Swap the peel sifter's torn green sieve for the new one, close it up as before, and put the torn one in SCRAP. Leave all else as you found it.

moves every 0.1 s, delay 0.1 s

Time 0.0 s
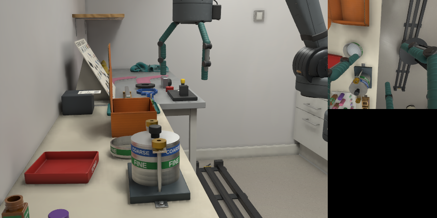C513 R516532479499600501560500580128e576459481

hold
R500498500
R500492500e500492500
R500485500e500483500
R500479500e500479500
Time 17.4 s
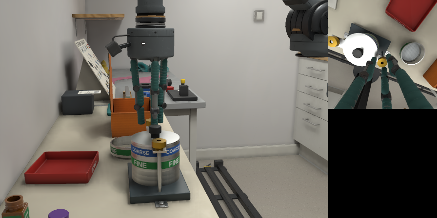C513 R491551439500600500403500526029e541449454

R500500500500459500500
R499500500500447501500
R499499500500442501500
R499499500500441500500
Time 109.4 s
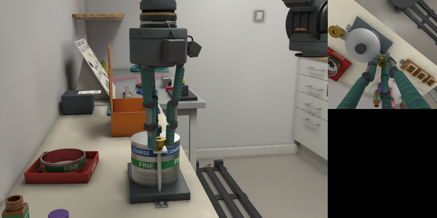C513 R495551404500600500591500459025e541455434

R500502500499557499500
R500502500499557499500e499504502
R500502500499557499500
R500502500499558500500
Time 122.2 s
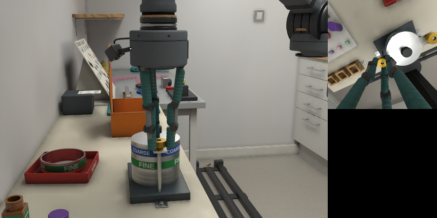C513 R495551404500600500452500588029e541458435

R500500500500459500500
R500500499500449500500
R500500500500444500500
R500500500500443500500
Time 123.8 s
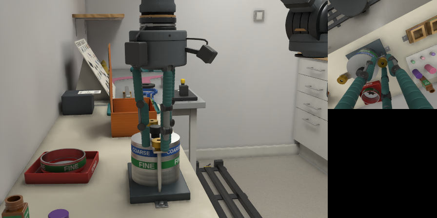C513 R495551404500600500559500419034e541456434

R500500500500443500500
R500500501500443500500
R500500499500443501500
R500500499500445501500
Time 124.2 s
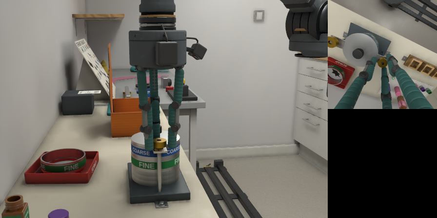C513 R495552404500600500600500493034e541456435

R500500500501455500500
R500500501501470500487
R500500500500495500500
R500500500500519500500
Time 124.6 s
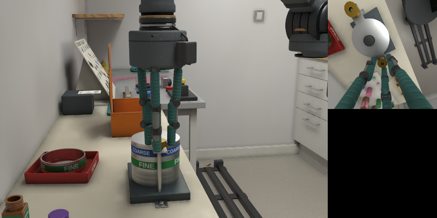C513 R495551404500600500595500531027e541456434

R500500500500539500500
R501500500500552500500e501502501
R501500500500556499500
R500500500499557499500
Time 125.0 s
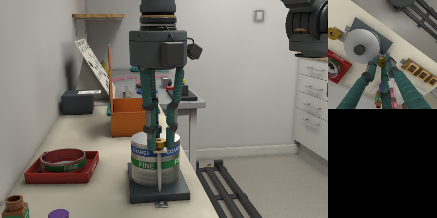C513 R495552404500600500594500466026e541456434

R500500500499557500500
R500500500500557500500
R500500500500558499500
R500500500499558499500e500503503
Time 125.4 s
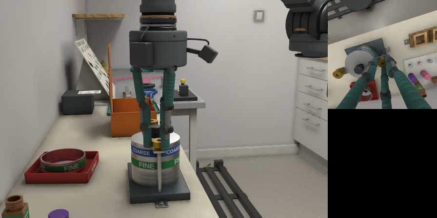C513 R495552404500600501535500406026e541456434

R500500500499557500500
R500500500500557500500
R500500500500557500500
R500500500499557500500
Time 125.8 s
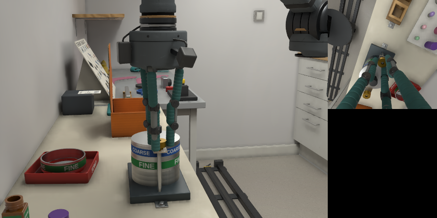C513 R495552404500600500451500413026e541457435

R500500500499557499500e499503502
R500500500500556499500
R500500500500557500500
R500500500500557500500
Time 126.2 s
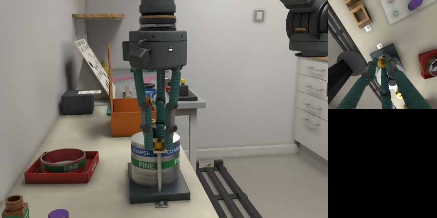C513 R495552404500600500400500492026e541457435

R500500500500557499500
R500500500500557499500e500503501
R500500500500557500500
R500500500500483500500
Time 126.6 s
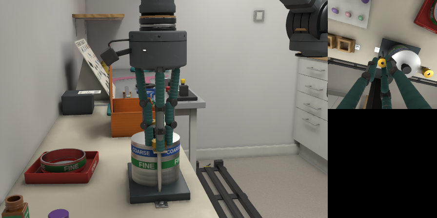C513 R495552404500600500421500562026e541458435

hold
hold
hold
hold
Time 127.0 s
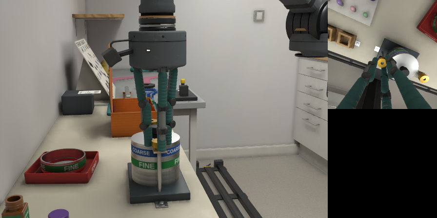C513 R495552404500600500405500530026e541458435

R500500500500500500514
hold
hold
hold
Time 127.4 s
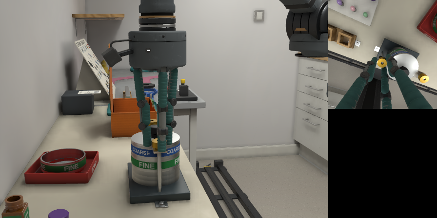C513 R495552404500600501405500530040e541458435

R500500500
hold
R500496500500498500506
R500486501500491500500
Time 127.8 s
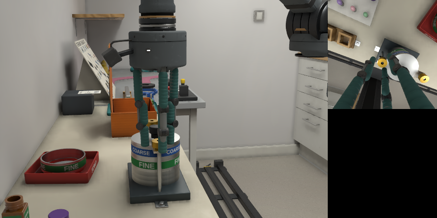C513 R495551404500600500404500529040e541457435

R499478508500481500500
R497480523500468501500
R495486537500458500500
R494492545500452500500
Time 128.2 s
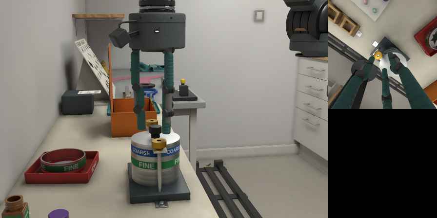C513 R494542416500600500403500475046e543452441

R493497547500449500500
R494502549500447500500
R494508544500450500500
R496516532500459500500
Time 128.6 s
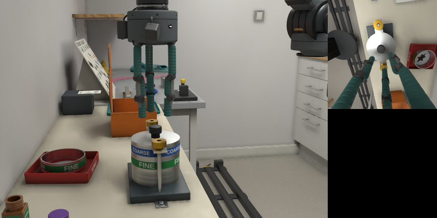C513 R492544434500600499440500420046e544450454

R497520519500471500500
R498517508501485500500
R500511501501495501470
R501506499
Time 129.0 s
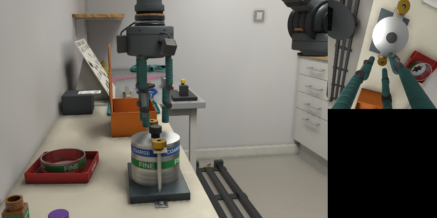C513 R491551439500600500465500406044e542452456

R500502500500500500500
hold
hold
hold
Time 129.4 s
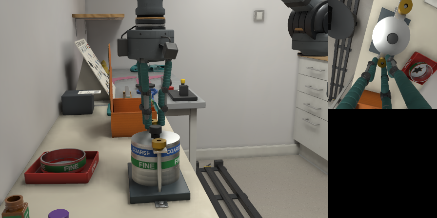C513 R491552439500600500465500406026e542453456

hold
hold
R500499500500512500500
R500499500500525500500
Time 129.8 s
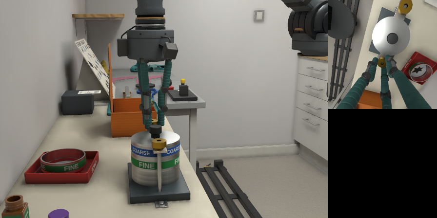C513 R491552439500600500454500411026e542453456

R500499500500539500500e501501501
R501499500500549500500
R501499500499554500500
R501499500499553499500
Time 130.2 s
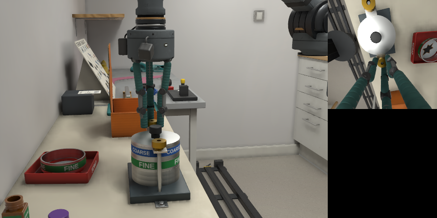C513 R491552439500600500410500456026e542453456

R501499500499540499500
R501499500500526500500
R501499500500520500500e501503501
R500500500500498500500
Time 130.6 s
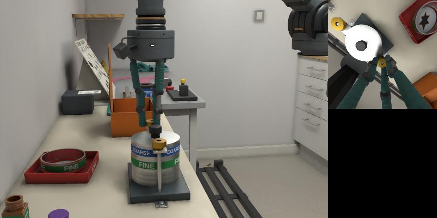C513 R491552439500600500400500500025e542453457

hold
hold
hold
hold
R501500500500499500514
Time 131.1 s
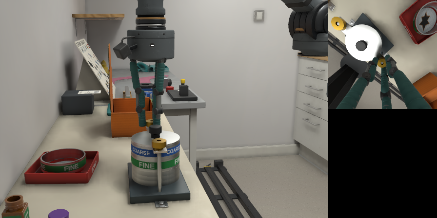C513 R491552439500600500400500493026e542453457

hold
hold
hold
R500499500
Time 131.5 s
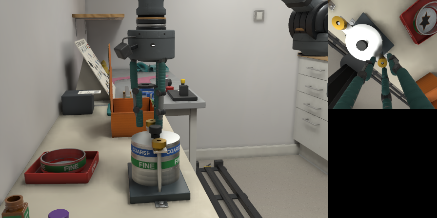C513 R491552439500600500400500492040e542453457

R500490500
R500479500500500501530
R503470501497500507500
R508466503495500514500
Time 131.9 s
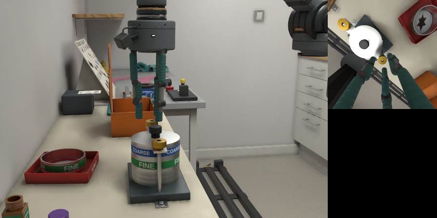C513 R492544439495600498400495492047e547448459

R513466506493500519500
R516470507492500521500
R519474508492500521500
R521476508492500520500
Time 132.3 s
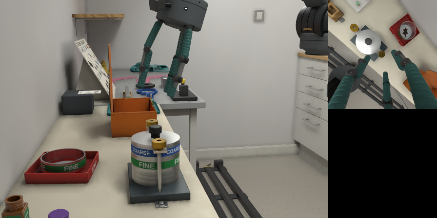C513 R500529442460591487409459495070e573435471

R520480507494500515500
R517485506496500507500
R509493503498500502500
R502498500
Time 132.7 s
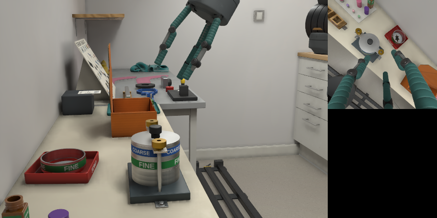C513 R506523444450585482414449497070e589430478

hold
hold
R500501500
hold
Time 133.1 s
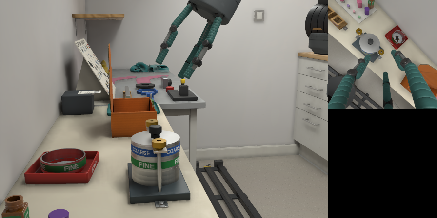C513 R506523444451585482414449497070e589430478

hold
hold
hold
hold
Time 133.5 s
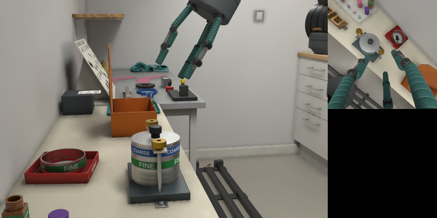C513 R506523444451585482414449497070e589431478

hold
hold
hold
hold
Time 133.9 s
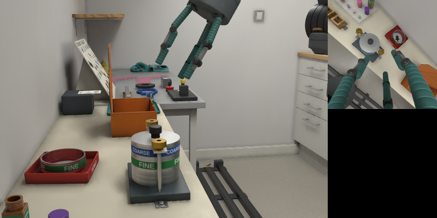C513 R506523444451585482414449497070e589431478

done
